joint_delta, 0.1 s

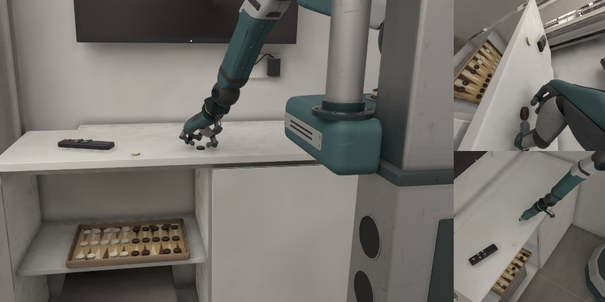R joints -26 63 84 -14 -44, 686 288 738, 44 -26 -86, 50 86 0, 24, tips 16 19 106, 16 74 107, 6 44 74. Torso joints 599. Camera -657 448 1091, 95 -17 -26, -17 -98 1

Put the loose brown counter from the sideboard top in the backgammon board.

R500514492493500501t500500500i500500500m500500500
